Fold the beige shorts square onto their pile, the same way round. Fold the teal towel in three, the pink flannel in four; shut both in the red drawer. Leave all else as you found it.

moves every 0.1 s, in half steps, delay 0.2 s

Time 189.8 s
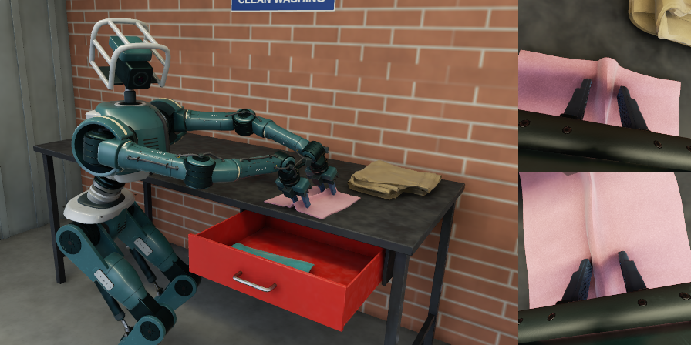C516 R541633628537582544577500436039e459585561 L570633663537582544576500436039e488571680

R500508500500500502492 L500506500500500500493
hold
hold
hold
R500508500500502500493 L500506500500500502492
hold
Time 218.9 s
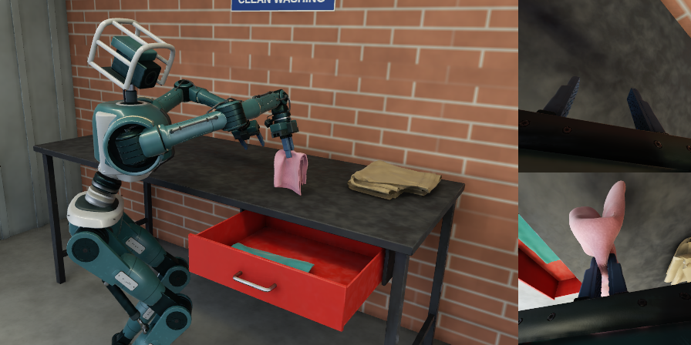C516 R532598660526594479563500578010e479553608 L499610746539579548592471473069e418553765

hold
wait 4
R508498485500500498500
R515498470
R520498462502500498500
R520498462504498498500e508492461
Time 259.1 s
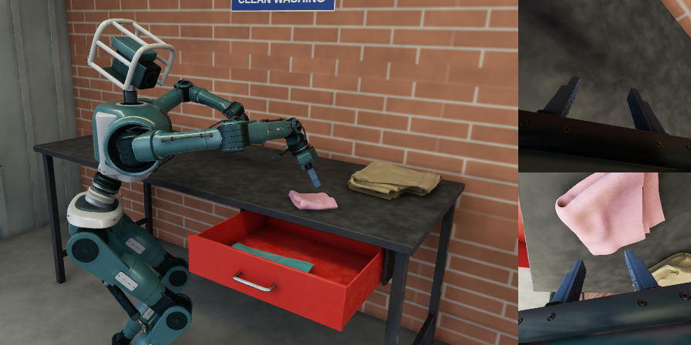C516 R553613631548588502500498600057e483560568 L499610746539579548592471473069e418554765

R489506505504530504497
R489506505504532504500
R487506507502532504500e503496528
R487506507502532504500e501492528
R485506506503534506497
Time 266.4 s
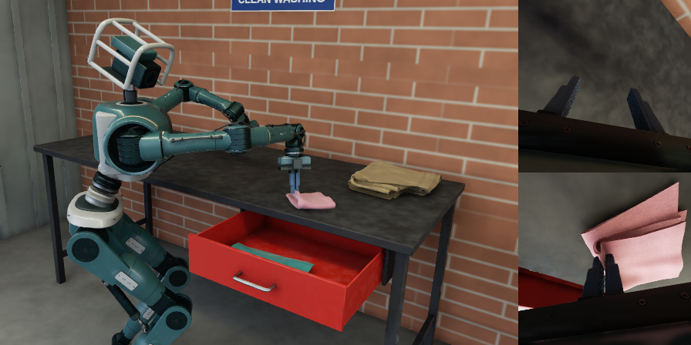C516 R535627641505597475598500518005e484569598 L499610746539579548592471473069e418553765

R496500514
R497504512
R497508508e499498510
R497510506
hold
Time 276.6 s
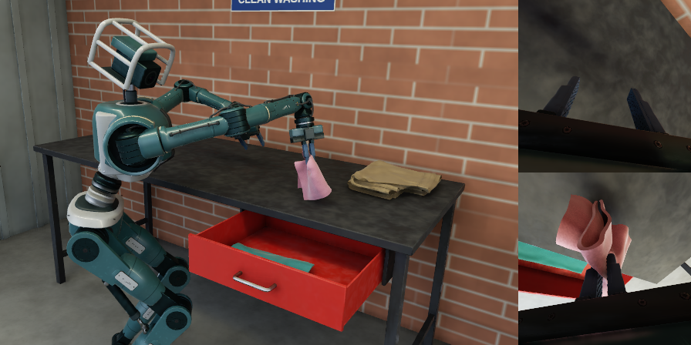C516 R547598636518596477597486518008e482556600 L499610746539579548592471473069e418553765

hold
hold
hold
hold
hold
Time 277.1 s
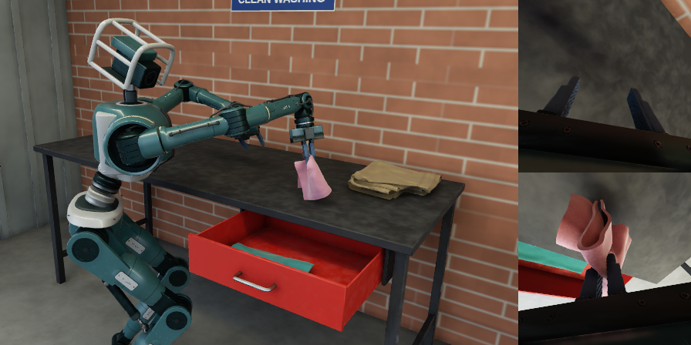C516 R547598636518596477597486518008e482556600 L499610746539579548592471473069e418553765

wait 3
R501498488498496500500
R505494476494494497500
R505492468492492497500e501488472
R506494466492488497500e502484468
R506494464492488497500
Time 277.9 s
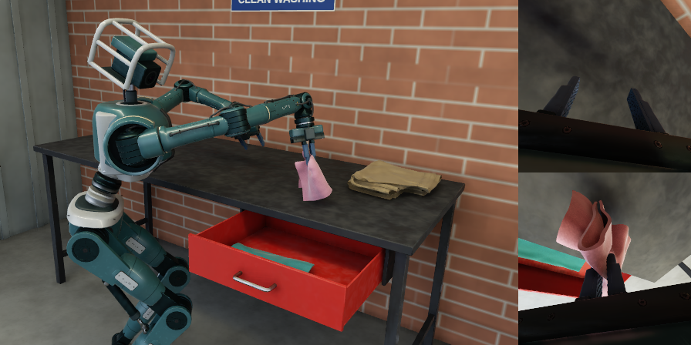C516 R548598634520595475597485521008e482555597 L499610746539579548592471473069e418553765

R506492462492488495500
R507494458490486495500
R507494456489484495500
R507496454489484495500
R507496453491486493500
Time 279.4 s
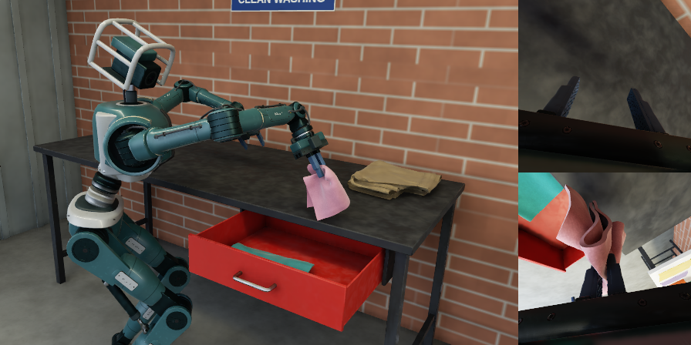C516 R553596594547583470577478559008e477551556 L499610746539579548592471473069e418554765

R507508453497484492500
R507512454499486492500e475508455
R509518459501486492500
R508520463501486492500
R506522464501486492500
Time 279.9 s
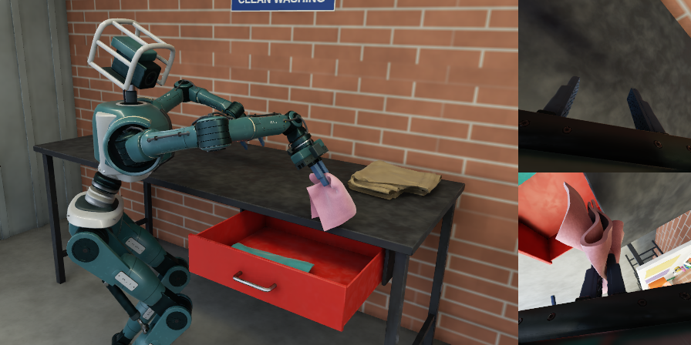C516 R555598580557578474567474570008e470554542 L499610746539579548592471473069e418554765

R505522468501488492500
R507522471499488492500
R505520476499490494500
R502510486500494496500
R500502496
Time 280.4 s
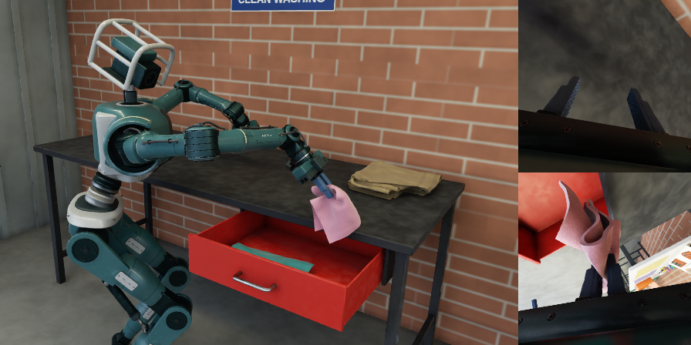C516 R557604571565574481556470577008e465559532 L499610746539579548592471473069e418554765

hold
hold
hold
hold
hold
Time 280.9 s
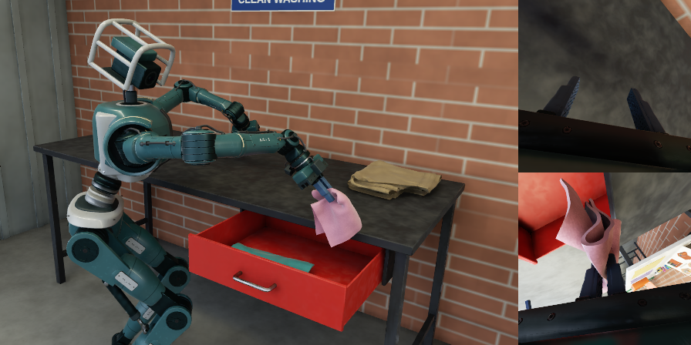C516 R557606569567573483554469578008e463560531 L499610746539579548592471473069e418554765

hold
hold
hold
hold
hold
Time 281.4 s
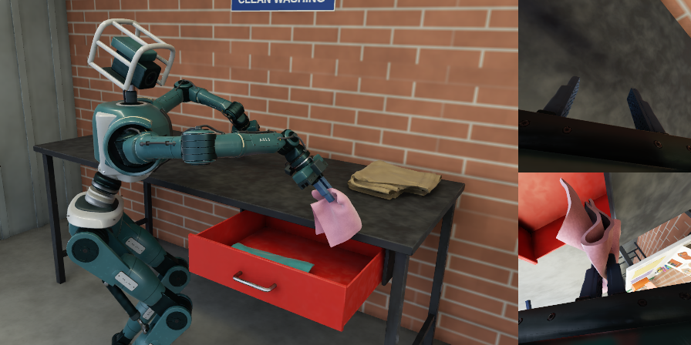C516 R557606569567573483554469578008e463560531 L499610746539579548592471473069e418554765

hold
hold
R494490517502498502500
R486478537503496506500
R481470546505496509500
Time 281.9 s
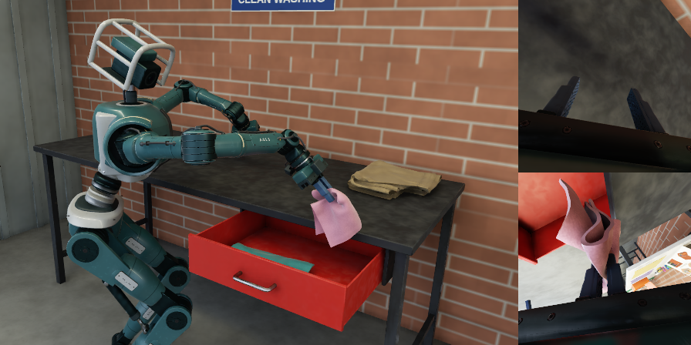C516 R557606569567573483554469578008e463560531 L499610746539579548592471473069e418554765

R479470548507496509500
R478472554507496509500e510476519
R476474558507496509500
R475478562507494509500
R475484564507494509500
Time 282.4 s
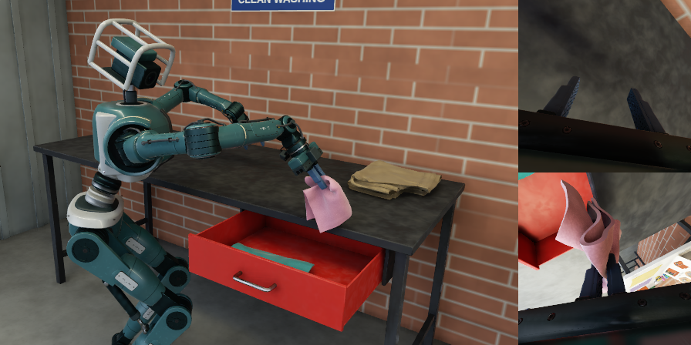C516 R552599581561578489554469578008e466555535 L499610746539579548592471473069e418554765

R474488570507496507500
R474492574508496505500
R471494577508496503500e516484534
R471494577508496501500
R471494581508496501500
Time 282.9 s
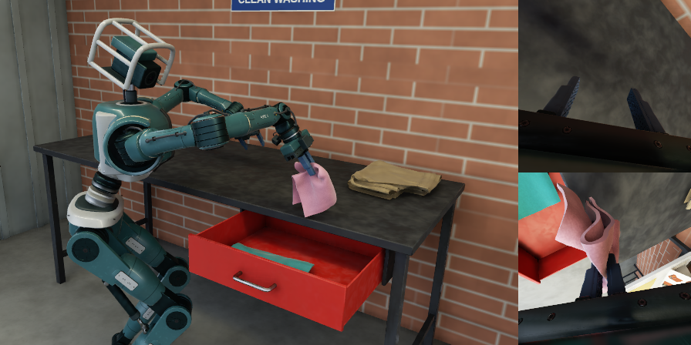C516 R545594600556583496554468578008e470552542 L499610746539579548592471473069e418553765

R471496581508498503500
R471496585508498503500
R472496586508496501500e517486550
R474498588508496501500
R476498586510496501500
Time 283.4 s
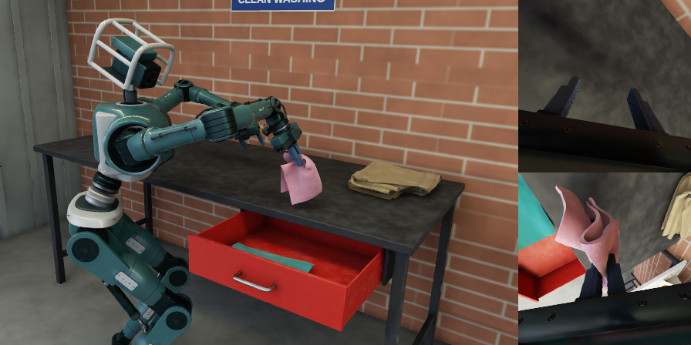C516 R538593620554584502553464577008e475549553 L499610746539579548592471473069e418553765

R476498586510498501500
R478498586510498499500
R481500584508498497500e509494561
R485500585508498497500e507494563
R487500583508498497500e505498563
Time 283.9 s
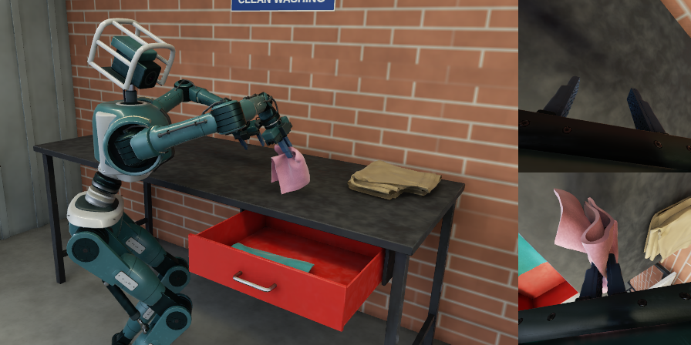C516 R531593646553584510552459575008e479547569 L499610746539579548592471473069e418553765

R487504583508498497500
R489506579509498495500
R490504575509498495500
R492504570508498497500
R493506566508498497500
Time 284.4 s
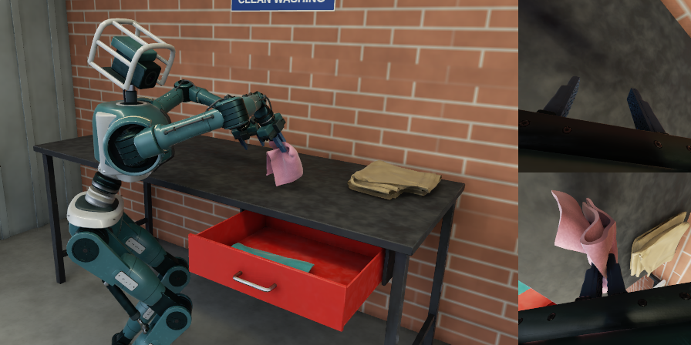C516 R527594669555582517550452573008e481547586 L499610746539579548592471473069e418554765

R493508560506500497500
R496512554507500495500e493506546
R497520548507500495500
R498524538507500495500
R500518522
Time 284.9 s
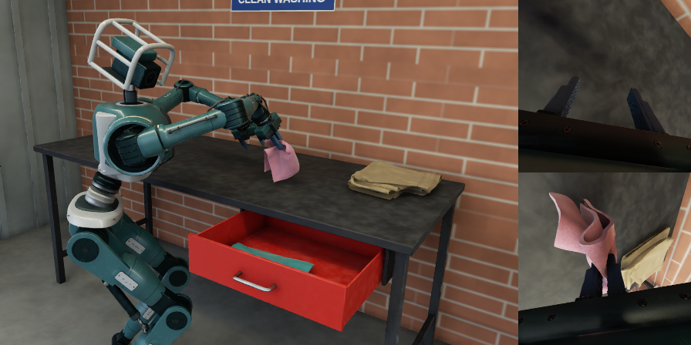C516 R525596686556580522548447570008e480550601 L499610746539579548592471473069e418554765

hold
R500500500502498500500
hold
hold
hold
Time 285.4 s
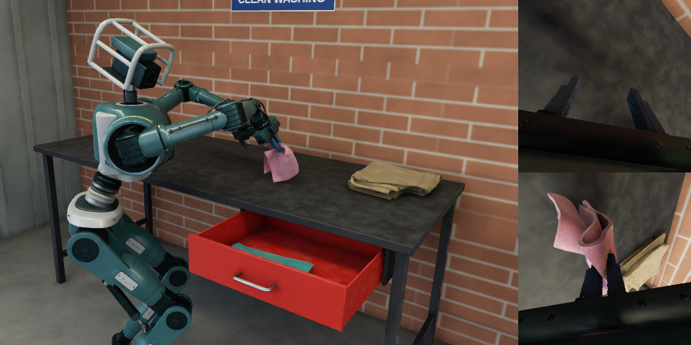C516 R525599692558578524547444569008e479552605 L499610746539579548592471473069e418554765

hold
R500506496
R499514490502502498500
R498520486
R498520486500500500500
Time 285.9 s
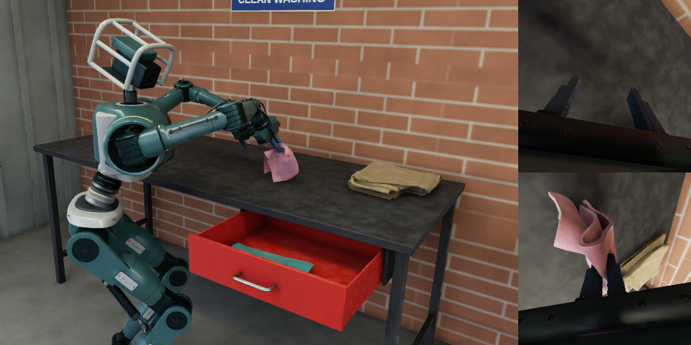C516 R525600692558578524547444569008e480553604 L499610746539579548592471473069e418554765

R498520484
R498518482
R496516477
R497514475500500502500
R497514472
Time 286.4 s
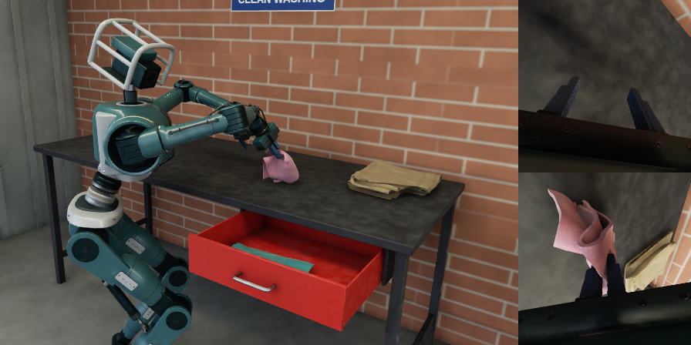C516 R524605687558578524547444568008e481554600 L499610746539579548592471473069e418554765

R495514469500498502500
R495514469e503496470
R497514470500498502500
R498516468500500504500
R498520468500498504500
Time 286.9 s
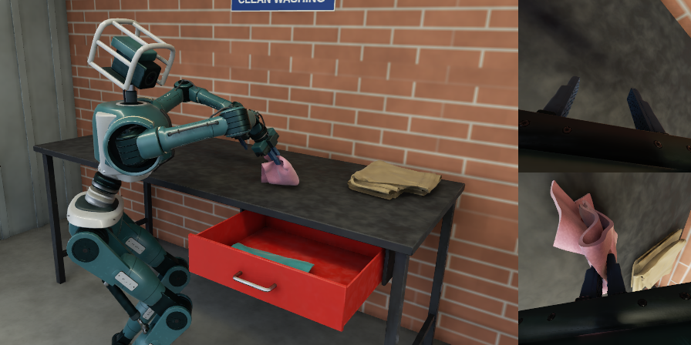C516 R523609680556579524547445569008e483555592 L499610746539579548592471473069e418554765

R497520470500498504500
R497520470500498504500
R498522468500498504500
R498522468498498504500
R500522468498500504500
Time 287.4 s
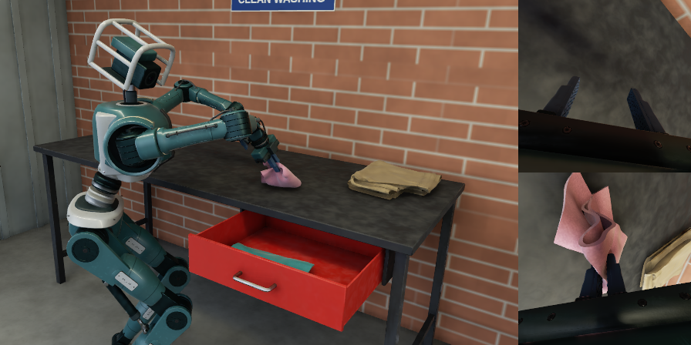C516 R522614670553581524548448570008e484556584 L499610746539579548592471473069e418554765

R499522470497500506500
R500522468497498506500
R500520468497498506500
R500520468497498506500
R498518468496498504500e497498475
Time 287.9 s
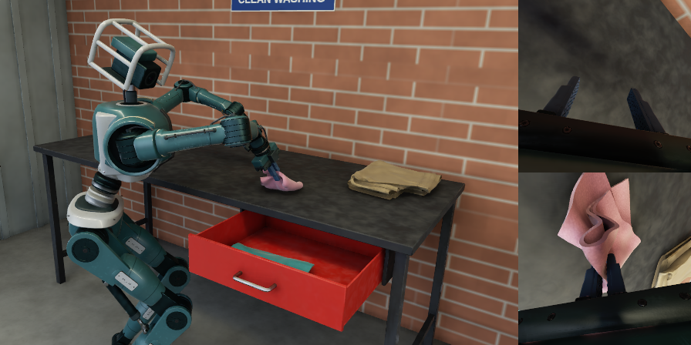C516 R522621662549584523550451572008e484559576 L499610746539579548592471473069e418554765

R498514466496500504500
R500510466496500504500
R502512466493500505500
R502512466493500505500
R502510466494500503500
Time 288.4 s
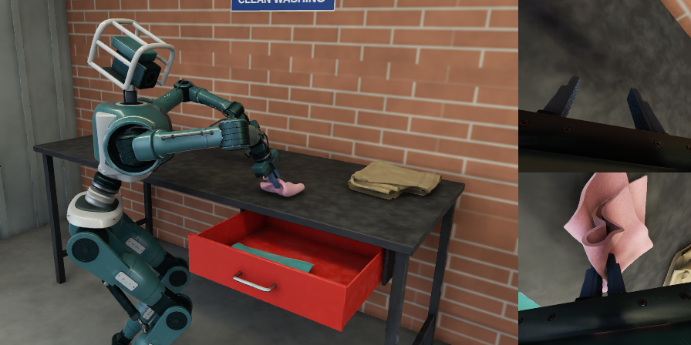C516 R522625652546586521551455574008e483560569 L499610746539579548592471473069e418554765

R500508468494500503500
R499506470494500503500
R499506472494500503500
R499506472493500505500
R499504474
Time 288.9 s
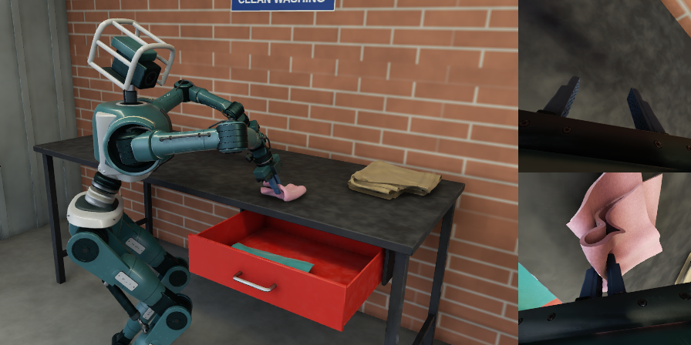C516 R522627644543588517552460576008e482560564 L499610746539579548592471473069e418554765

R501502476496500504500
R500502480496500504500
R499502488496500504500
hold
hold
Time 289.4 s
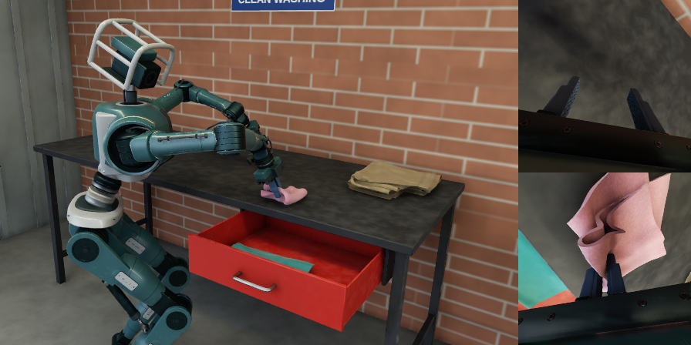C516 R522628637540591513553465577008e481560559 L499610746539579548592471473069e418554765

hold
R498500496500500498510
R495500493500500498522
R495498491e497492494
R495496491500500502517
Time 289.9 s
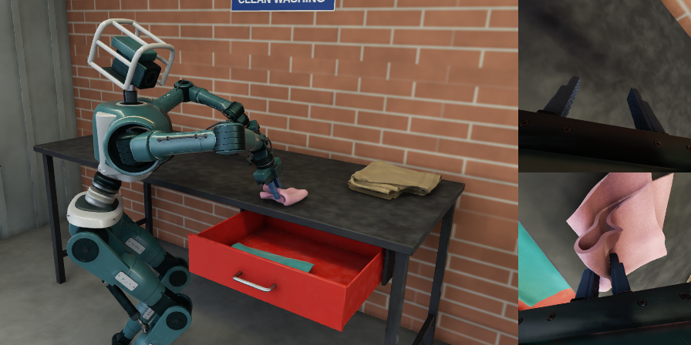C516 R522629636540591513553466577016e480560559 L499610746539579548592471473069e418554765

R493494491
R491494489500500500515
R491492489
R493490489500500500515
R493488489
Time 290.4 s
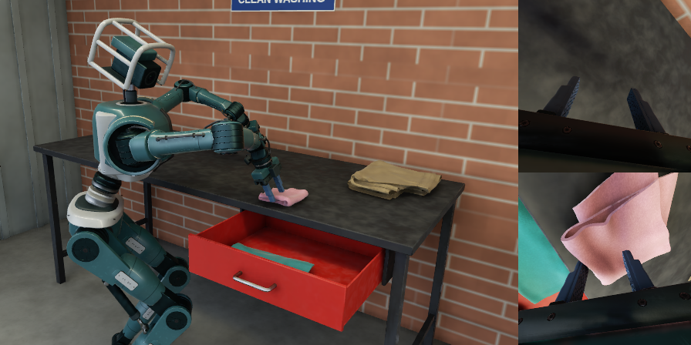C516 R519627633540591513553466577054e479559556 L499610746539579548592471473069e418553765

R493486489500500500513
R493484489498500502500
R493480491496500502510
R497472494494500503500
R500468498493500505500
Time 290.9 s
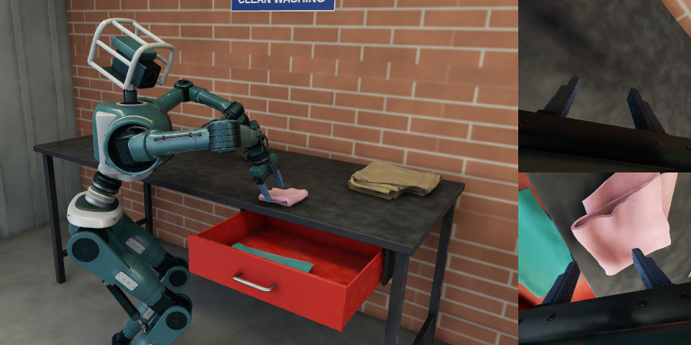C516 R517623630539591512553467578080e478557553 L499610746539579548592471473069e418553765

R504464504491500507500
R505462509489500507500
R509458513489500507500
R510460515491500505500e502474532
R510466515493500505500e501476530
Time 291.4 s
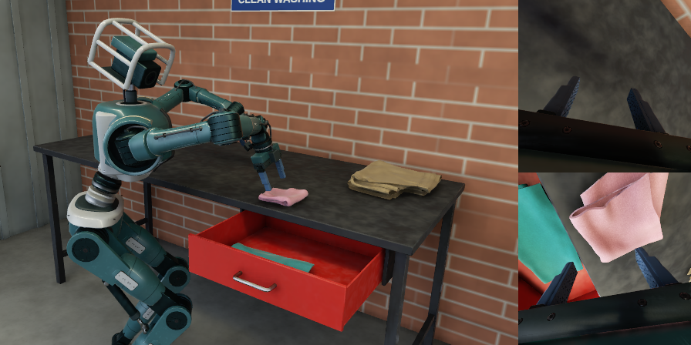C516 R518614631535594504555476580085e478553556 L499610746539579548592471473069e418553765

R509472513496500504500
R507480509496500502500
R504488504
hold
hold
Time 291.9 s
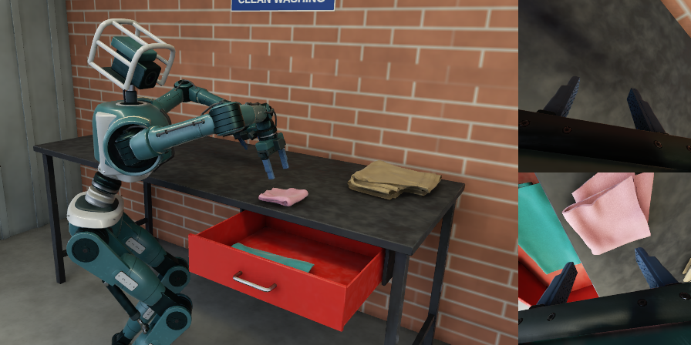C516 R520606634531595500556482581085e478548564 L499610746539579548592471473069e418554765

hold
R505500511502500504495 L501500492502508502500
R510500519503500506489 L500500482504518502496
R514502524505498507500 L501500476504522502500
R514502524506498505490 L503500472504524502497
R513504526505498507500 L503500468506526505500
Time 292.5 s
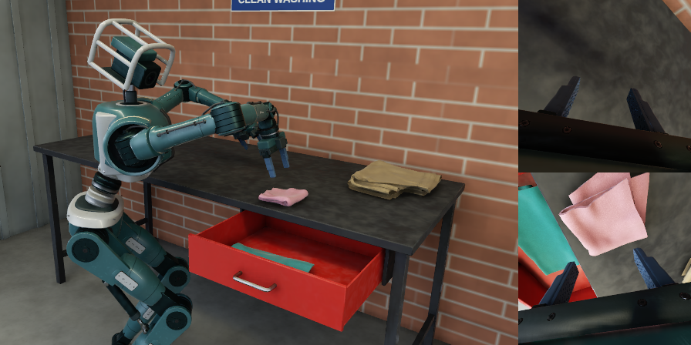C516 R521606636529596500556483581076e479548566 L499610744541578546590472466065e418554765

R515504528507498509492 L504502464506528505497
R515502528507498509500 L505502458506528505500
R515504528507498507491 L505502454506530505497
R515506530507498507500 L507502451506532505500
R513506530507498509490 L508504449506532505496
